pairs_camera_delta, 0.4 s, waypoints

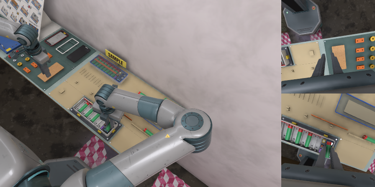R -149 147 939, -9 54 84, 91 38 -15, 17. L -503 -108 1031, -9 53 84, -79 -55 26, 22. Base. Camera 949, 9 -53 -84

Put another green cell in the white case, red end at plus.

R: position x=-43 y=-21 z=+19 rotation rx=-0.9 ry=+6.8 rz=+11.6 grip=-7 | L: position x=+0 y=+0 z=-1 rotation rx=+0.0 ry=+0.1 rz=+0.0 | base forward=+0 left=+0 turn_left=+0.0
